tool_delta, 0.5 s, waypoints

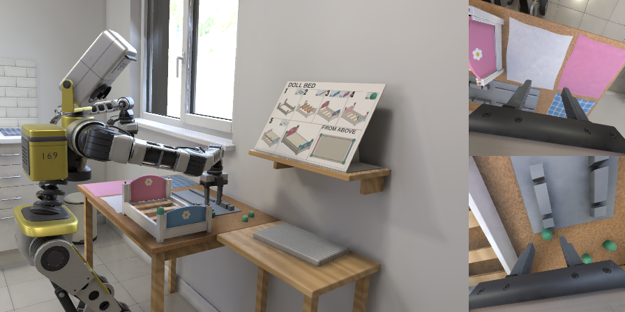R -64 475 1544, 0 100 0, 80 0 60, 50. L -471 306 1746, 7 100 5, -61 0 80, 60. Base. Camera 547, 1 18 98, 100 -6 0

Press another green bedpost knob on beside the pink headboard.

R500500513500500500500 B500500500
